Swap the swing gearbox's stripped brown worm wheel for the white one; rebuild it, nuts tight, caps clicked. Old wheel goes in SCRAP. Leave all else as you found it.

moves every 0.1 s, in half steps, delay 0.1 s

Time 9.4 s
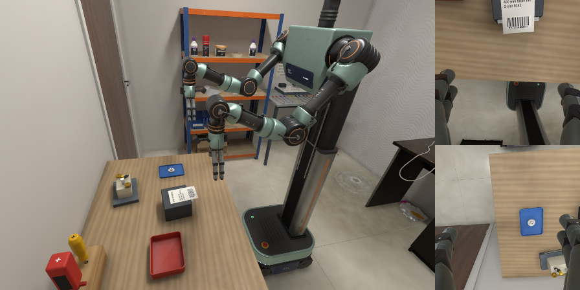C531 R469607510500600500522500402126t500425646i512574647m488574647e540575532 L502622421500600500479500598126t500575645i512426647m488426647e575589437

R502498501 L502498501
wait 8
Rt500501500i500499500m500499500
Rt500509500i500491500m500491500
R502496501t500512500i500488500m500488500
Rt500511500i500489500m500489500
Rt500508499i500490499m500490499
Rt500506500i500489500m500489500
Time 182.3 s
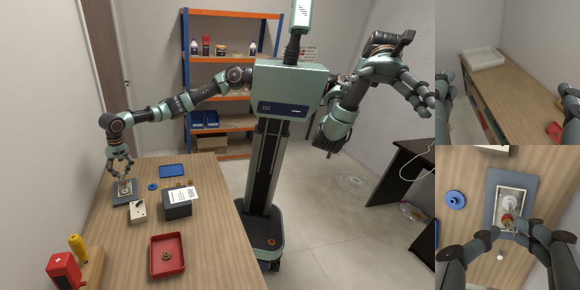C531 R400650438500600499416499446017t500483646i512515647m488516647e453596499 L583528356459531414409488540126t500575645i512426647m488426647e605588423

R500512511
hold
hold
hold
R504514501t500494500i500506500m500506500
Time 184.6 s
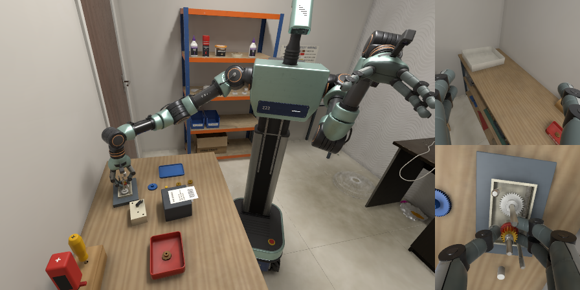C531 R400666439500600500415500447016t500483647i512516647m488516647e456601496 L583528356459531414409488540126t500575645i512426647m488426647e605588423

Rt500511495i500494497m500492497
Rt500510496i500494498
hold
hold
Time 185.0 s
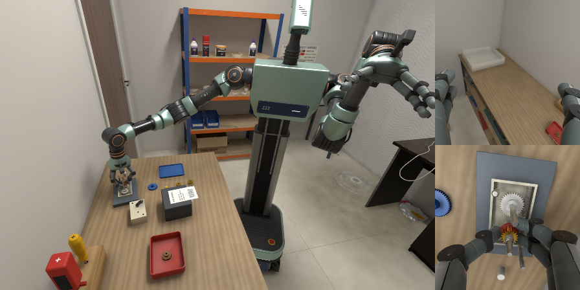C531 R400666439500600500415500447014t500485645i512515646m488515647e456601496 L583528356459531414409488540126t500575645i512426647m488426647e605588423

hold
R503474503
R503454503
R503448503
R503456503
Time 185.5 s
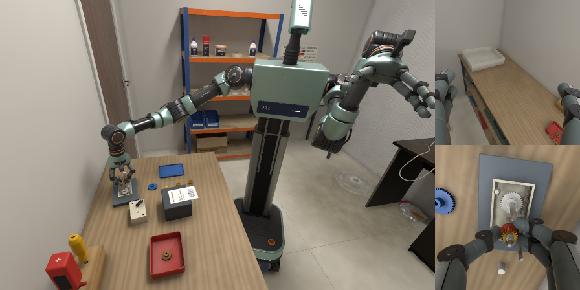C531 R400660439500600500415500447014t500485645i512515646m488515647e455599498 L583528356459531414409488540126t500575645i512426647m488426647e605588423

R504462501
R502468501
R503476497
R507484492
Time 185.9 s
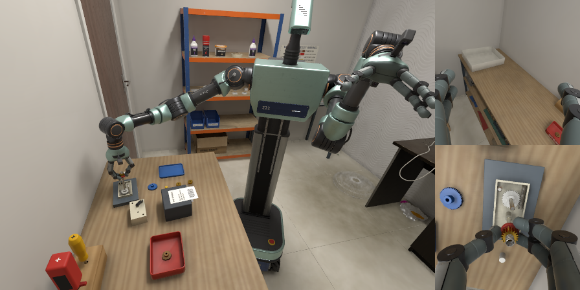C531 R400653439500600500415500447014t500485645i512515646m488515647e453597499 L583528356459531414409488540126t500575645i512426647m488426647e605588423

R511490487
R512494485
R510498484
R511498483
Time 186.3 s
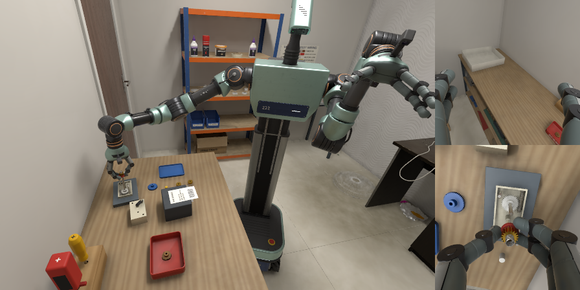C531 R401652436500600500415500447014t500485645i512515646m488515647e454597496 L583528356459531414409488540126t500575645i512426647m488426647e605588423

R510498484
R510496484
R507496492
hold
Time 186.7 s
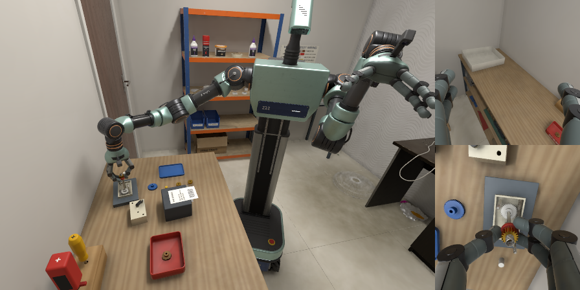C531 R403652432500600500415500447014t500485645i512515646m488515647e456598492 L583528356459531414409488540126t500575645i512426647m488426647e605588423

hold
hold
R503500503
R505504504499500502500
R506506502
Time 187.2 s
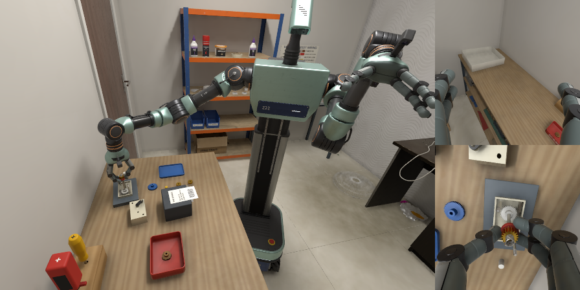C531 R403653432500600500415500447014t500485645i512515646m488515647e456598493 L583528356459531414409488540126t500575645i512426647m488426647e605588423

R503506503
R503508503
R503508503
R502508501
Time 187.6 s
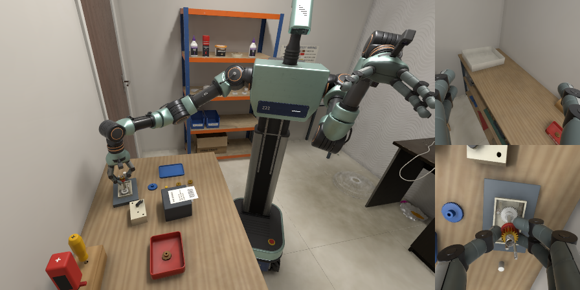C531 R403655432500600500415499447014t500485645i512515646m488515647e456599493 L583528356459531414409488540126t500575645i512426647m488426647e605588423

R502506501
R503506503
R503506503
R503508503
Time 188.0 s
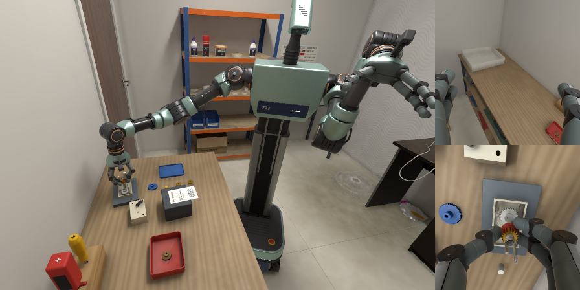C531 R403657432500600500415499447014t500485645i512515646m488515647e457600492 L583528356459531414409488540126t500575645i512426647m488426647e605588423

R504508501
R504508501
R504508501
R504506501
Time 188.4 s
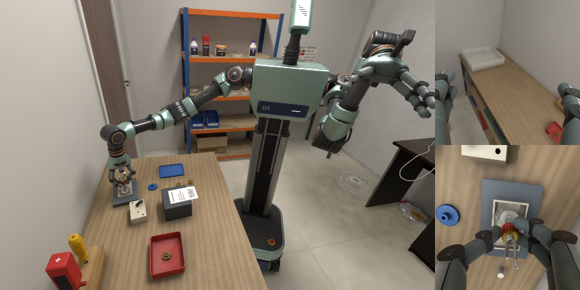C531 R403660432500600500415499447014t500485645i512515646m488515647e457600492 L583528356459531414409488540126t500575645i512426647m488426647e605588423

R503506503
hold
hold
hold
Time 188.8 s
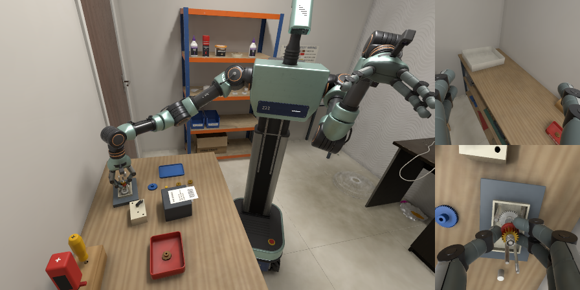C531 R403661432500600500415499447014t500485645i512515646m488515647e457601492 L583528356459531414409488540126t500575645i512426647m488426647e605588423

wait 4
R504510501
R504524501
R504530501
R504526501
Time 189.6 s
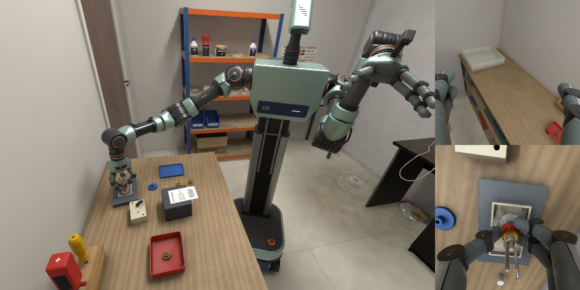C531 R403665432500600500415500447014t500485645i512515646m488515647e458602490 L583528356459531414409488540126t500575645i512426647m488426647e605588423

R503514503
Rt500508497m500492497
hold
hold
Rt500504499i500497499m500496499
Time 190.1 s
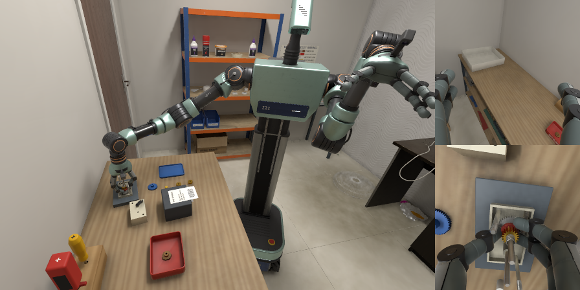C531 R403667432500600499415499447014t500485645i512515646m488515647e459602490 L583528356459531414409488540126t500575645i512426647m488426647e605588423

Rt500501500i500499500m500500501
Rt500499500i500502500m500502500
Rt500497500i500503500m500503500
Rt500496499i500504499m500504499
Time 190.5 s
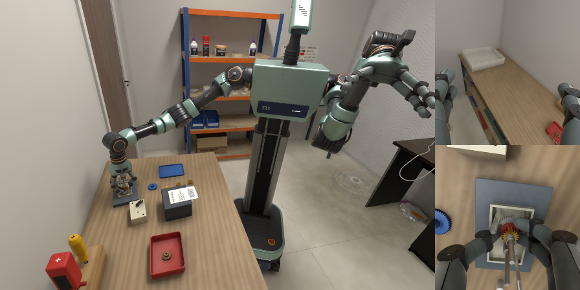C531 R403667432500600500415499447017t500483646i512517647m488517647e459602490 L583528356459531414409488540126t500575645i512426647m488426647e605588423

Rt500494500i500505500m500505500
Rt500496500m500503500
Ri500502501
Rt500499500
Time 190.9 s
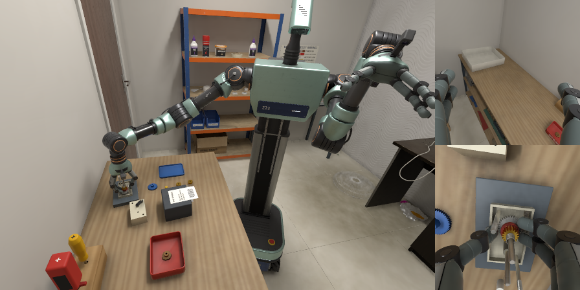C531 R403667432500600500415499447027t500478646i512522647m488521647e459602490 L583528356459531414409488540126t500575645i512426647m488426647e605588423

hold
R504482501
R504458501
R501434503
R503424503
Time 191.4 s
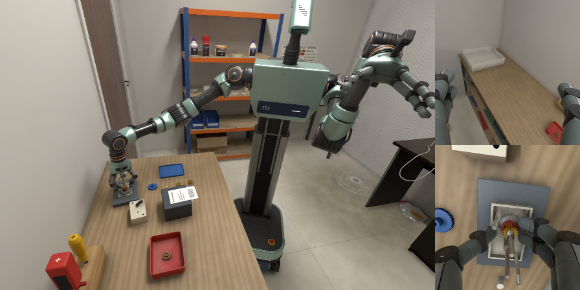C531 R403662432500600500415499447027t500478646i512522647m488521647e457601492 L583528356459531414409488540126t500575645i512426647m488426647e605588423

R509432505
R519452511500496500500
R529474519500490500500
R539490527499480502500
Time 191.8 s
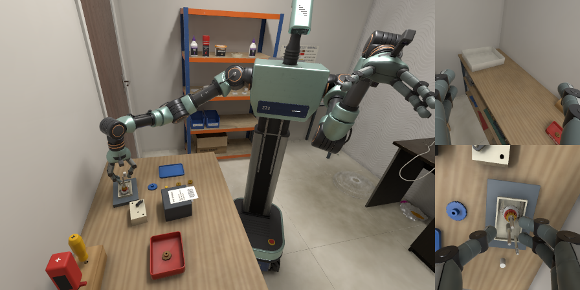C531 R405651434499600499416499445027t500478646i512522647m488521647e454598499 L583528356459531414409488540126t500575645i512426647m488426647e605588423

R550500533497470501500
R559508538497466501500
R564516540498468499500
R563528537498474499500
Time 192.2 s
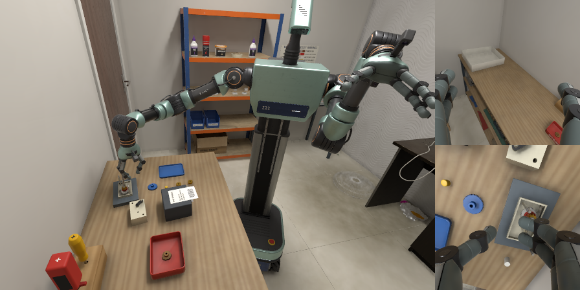C531 R416652440497600498429497429027t500478646i512522647m488521647e450593516 L583528356459531414409488540126t500575645i512426647m488426647e605588423

R557542535498480499500
R551556531498484499500
R538558524500490500500
R524550515500494500500
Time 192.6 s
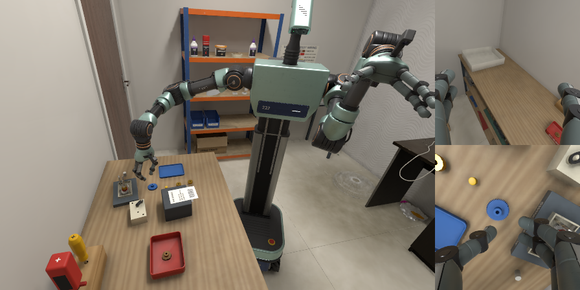C531 R427662447498600497440496420027t500478646i512522647m488521647e449588524 L584528356459531414409488540126t500575645i512426647m488426647e605588423

R514534509
R507514505
R503500503
hold
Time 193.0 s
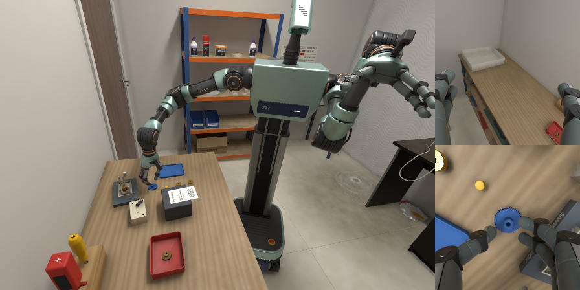C531 R429668448498600497441496419027t500478646i512522647m488521647e451592525 L583528356459531414409488540126t500575645i512426647m488426647e605588423

R501496503
hold
hold
R501498503
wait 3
R501510503t500501499i500498499m500498499
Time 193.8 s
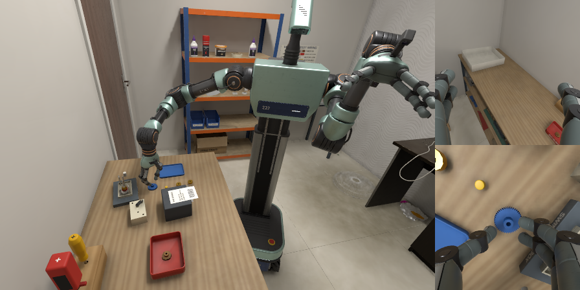C531 R429668448498600497441496419027t500478646i512522647m488521647e451592525 L583528356459531414409488540126t500575645i512426647m488426647e605588423

R501522503t500505499i500496499m500496499
R504526501t500503500i500496500m500496500
R504522501t500504500i500496500m500496500
Rt500501500i500498500m500499500
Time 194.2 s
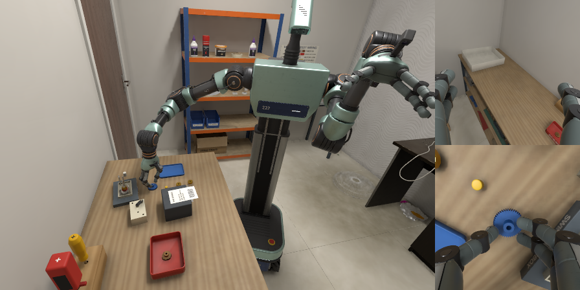C531 R429673448498600497441496419021t500481645i512519647m488518646e454598524 L583528356459531414409488540126t500575645i512426647m488426647e605588423

R503502503500500500500t500505499i500496499m500496499
Rt500501500i500499500m500499500
Rt500503499i500497499m500497499
Rt500500501i500499500m500499500
Rt500501501i500498501m500498501
Rt500503501i500497501m500497501
Rt500504500i500496500m500496500
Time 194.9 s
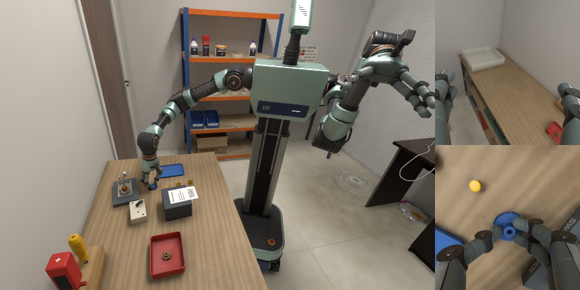C531 R429674448498600497441497419012t500485645i512514647m488514647e454598524 L583528356459531414409488540126t500575645i512426647m488426647e605588423

Rt500505500i500494500m500494500
Rt500502500i500497500m500494500
Rt500502499i500498499m500498499
Rt500505497i500496497m500497497
Rt500507497i500495498
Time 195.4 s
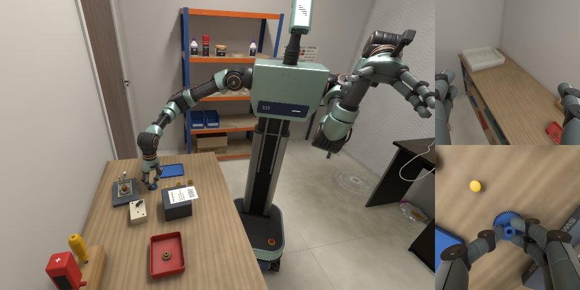C531 R429674448498600497441497419007t500487646i512512647m488511647e454598524 L583528356459531414409488540126t500575645i512426647m488426647e605588423

Ri500495498m500496498
hold
Rt500504499i500496499m500497500
hold
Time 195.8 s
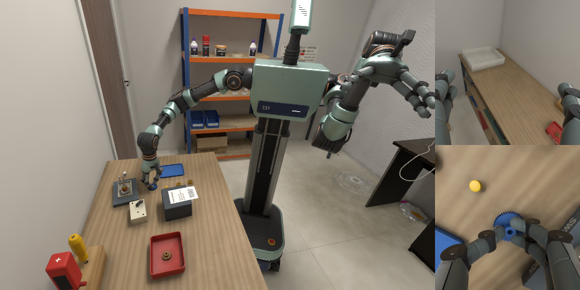C531 R429674448498600497441497419006t500489645i512511646m488511646e454598524 L583528356459531414409488540126t500575645i512426647m488426647e605588423

R502496501
R502490501
R499478502
R492450499500504500500
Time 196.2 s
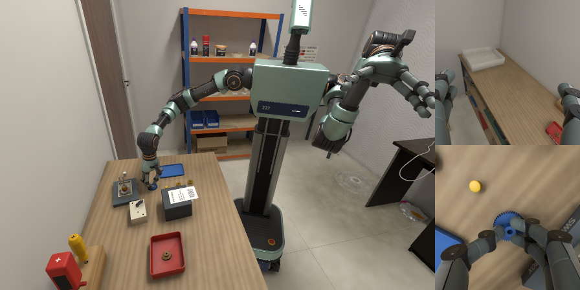C531 R429673448498600497441497419006t500488645i512511647m488511647e453597524 L583528356459531414409488540126t500575645i512426647m488426647e605588423

R480424497500510500500
R467410492500516500500
R455410488500518500500
R436422483500520500500
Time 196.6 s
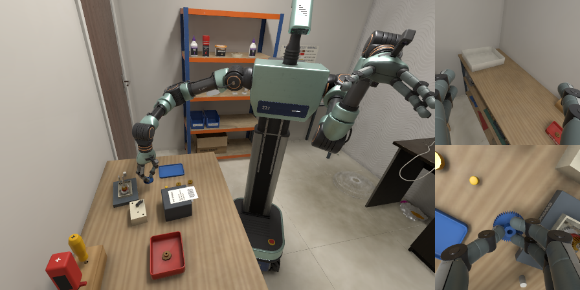C531 R423658446498600498435497424006t500488645i512511647m488511647e448584522 L583528356459531414409488540126t500575645i512426647m488426647e605588423

R422440481500520500500
R417462477500520500500m500496498
R423482477499518502500t500505498i500495498
R445502482499512502500t500506498m500495498
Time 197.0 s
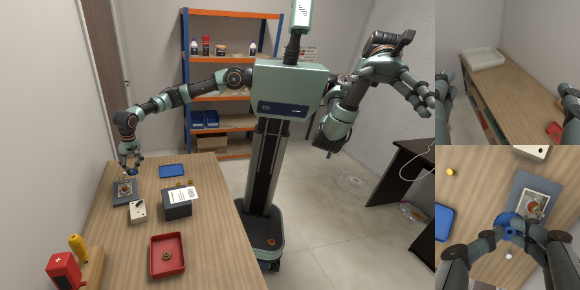C531 R407647442498600498425497434006t500488645i512511647m488511647e450593509 L583528356459531414409488540126t500575645i512426647m488426647e605588423

R464512489
R485510499
R497502503t500505498m500496499
Rt500504498i500497499m500497499
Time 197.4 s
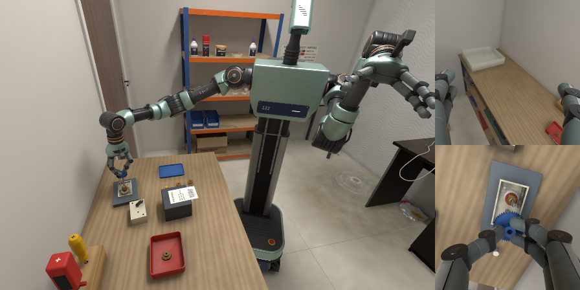C531 R400649439498600497422497437006t500488645i512511647m488511646e452595503 L583528356459531414409488540126t500575645i512426647m488426647e605588423

hold
hold
hold
R504498499
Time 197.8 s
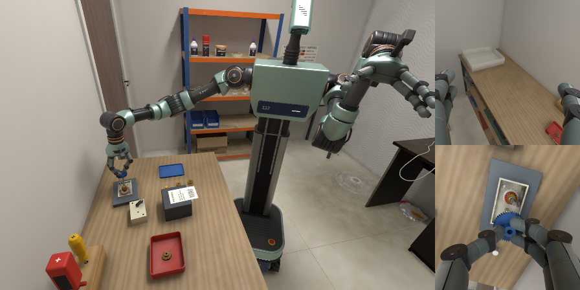C531 R400649440497600498422496437006t500488645i512511647m488511647e452595503 L583528356459531414409488540126t500575645i512426647m488426647e605588423

R506498500
R506496502
hold
hold
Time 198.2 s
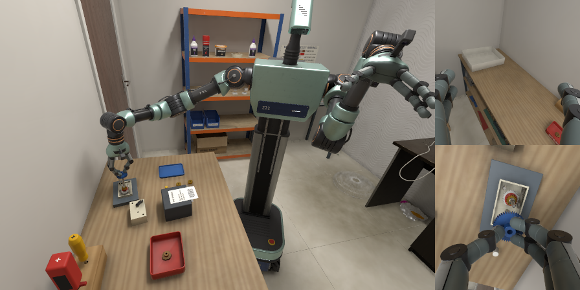C531 R400649439497600498422496437006t500488645i512511647m488511647e452595503 L583528356459531414409488540126t500575645i512426647m488426647e605588423

hold
R503500503
R502504505498500499500
R502506507
R501506504
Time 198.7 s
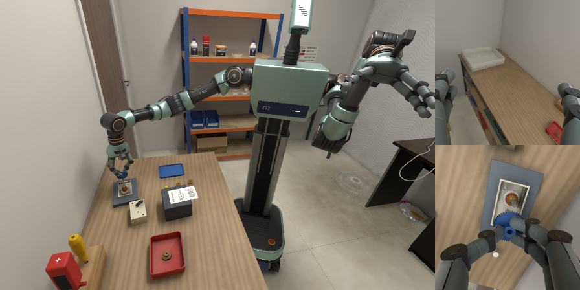C531 R400650440498600497422496437006t500488645i512511647m488511647e452595504 L583528356459531414409488540126t500575645i512426647m488426647e605588423

R501506503
R504506501
R503504503
R503504503
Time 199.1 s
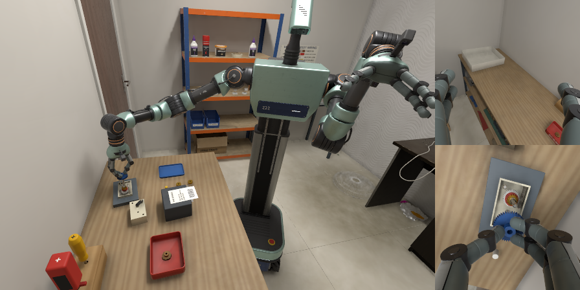C531 R400652440498600497422496437006t500488645i512511647m488511647e452596504 L583528356459531414409488540126t500575645i512426647m488426647e605588423

R503504503
hold
hold
hold
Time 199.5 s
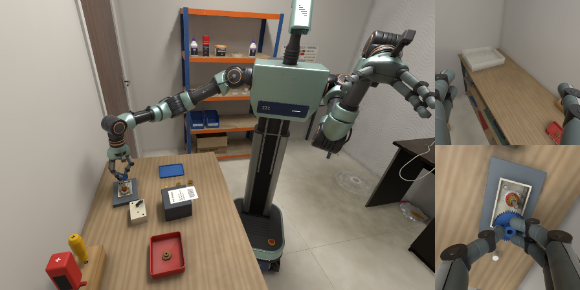C531 R400653440498600497422496437006t500488645i512511647m488511647e452596504 L583528356459531414409488540126t500575645i512426647m488426647e605588423

hold
hold
R501496503
hold
hold
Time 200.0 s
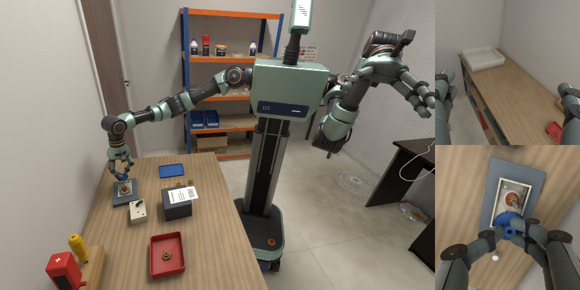C531 R400653440498600497422496437006t500488645i512511647m488511647e452596503 L583528356459531414409488540126t500575645i512426647m488426647e605588423

R503514503
R503532503
R503542503
R503538503
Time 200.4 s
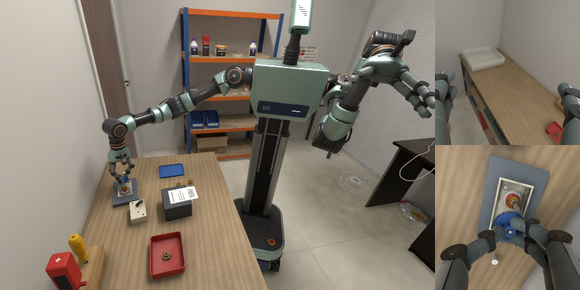C531 R400659440498600497422496437006t500488645i512512647m488511647e454598502 L584528356459531414409488540126t500575645i512426647m488426647e605588423

R501522503
hold
hold
hold
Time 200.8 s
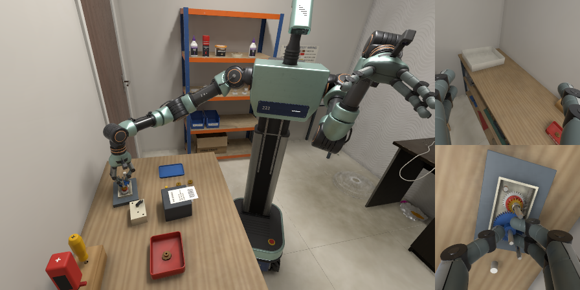C531 R400662440498600497422496437006t500488645i512512647m488511647e455600502 L583528356459531414409488540126t500575645i512426647m488426647e605588423

Rt500503499i500497499m500498499
Rt500501500i500499500m500499500
Rt500499500i500501500m500501500
Rt500498500i500502500m500502500
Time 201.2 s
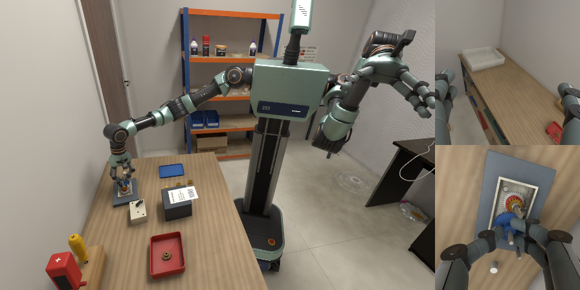C531 R400662440498600497422496437007t500488645i512512647m488511647e455600502 L583528356459531414409488540126t500575645i512426647m488426647e605588423

Rt500497500i500503500m500503500
hold
hold
hold
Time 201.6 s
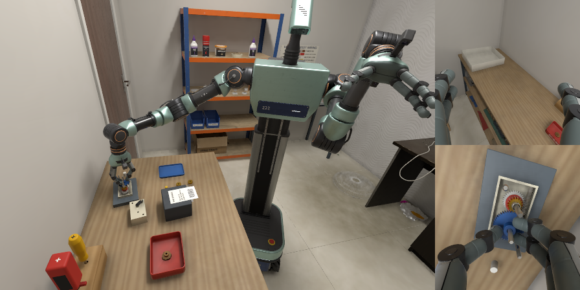C531 R400662440498600497422496437013t500485645i512515647m488514647e455600502 L583528356459531414409488540126t500575645i512426647m488426647e605588423

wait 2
R504494501
R503476503
R503458503m500501500
R503450503
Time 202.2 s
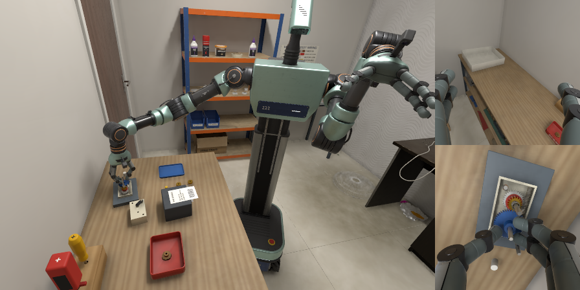C531 R400658440497600497422496437013t500485646i512515647m488514647e453598503 L583528356459531414409488540126t500575645i512426647m488426647e605588423

R503456503
R504470501t500499500
hold
hold
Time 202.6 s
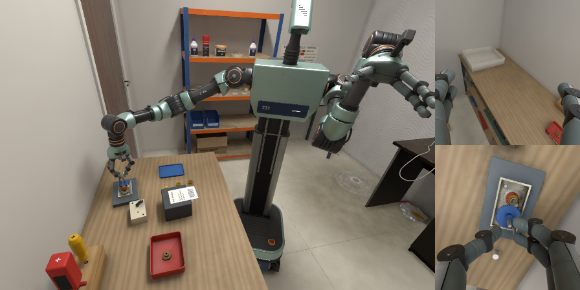C531 R400652440497600497422496437014t500484646i512515647m488515647e452596504 L583528356459531414409488540126t500575645i512426647m488426647e605588423

hold
R513488488500504500500t500496500i500504500m500504500
R525480471501510498500t500488500i500512500m500512500
R546488444501518498500t500480500i500520500m500520500
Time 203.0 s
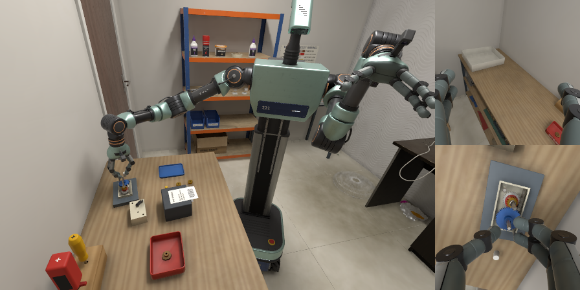C531 R402651437498600497420497440022t500480646i512519647m488519647e453597501 L583528357459531414409488540126t500575645i512426647m488426647e605588423

R560502422501526498500t500476500i500524500m500524500
R568512412503530497500
R568514410503530497500i500510499
R568518412503524499500
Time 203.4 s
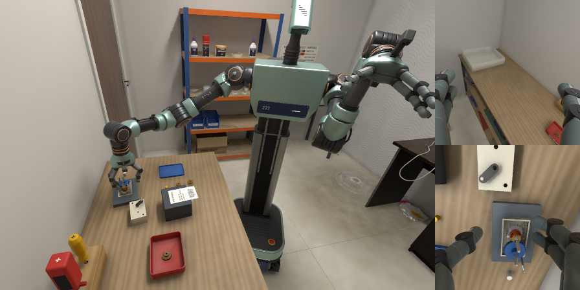C531 R415653419500600499410500457068t500457646i512541647m488541647e461603485 L583529356459531414409488540126t500575645i512426647m488426647e605588423

R562522422500514500500
R548528443500506500500
R532532465
R514520486499502502500
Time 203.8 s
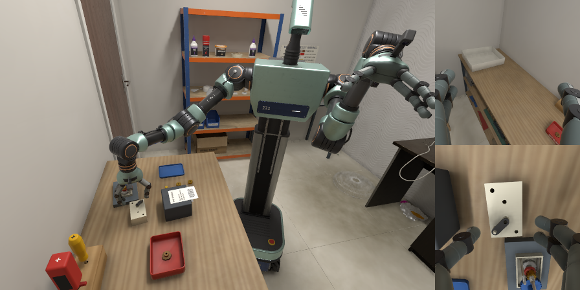C531 R425659406500600500407500463070t500456646i512543646m488542647e469604473 L584528356459531414409488540126t500575645i512426647m488426647e605588423

R505508498
hold
hold
R504520501
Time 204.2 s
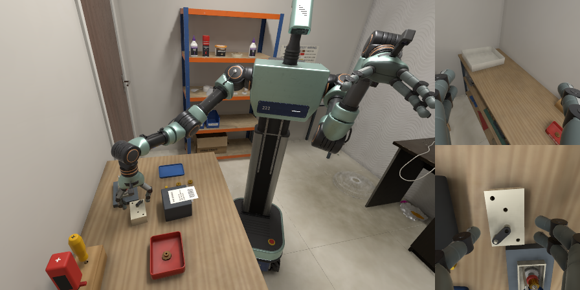C531 R425660406500600499407500464070t500456646i512543646m488542647e470604472 L583528357459531414409488540126t500575645i512426647m488426647e605588423

R504542499
R504552499500498500500
R502544501
R503526503
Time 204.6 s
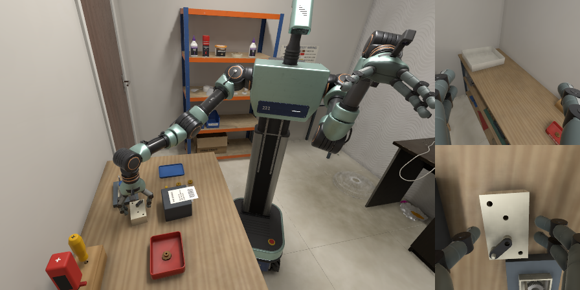C531 R425671405500600500407500463070t500456646i512543646m488542647e472605470 L583528356459531414409488540126t500575645i512426647m488426647e605588423

hold
hold
hold
Rt500504500i500496500m500496500
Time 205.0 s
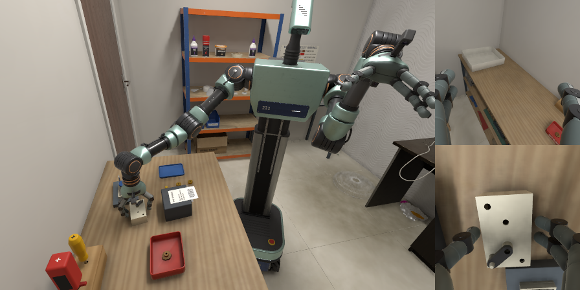C531 R425672405500600500407500463070t500456646i512543646m488542647e472605470 L583528356459531414409488540126t500575645i512426647m488426647e605588423

Rt500505500i500495500m500495500
Rt500505500i500495500
Rt500505500i500495500m500495500
Rt500505500i500495500m500495500
Rt500505500i500495500m500495500
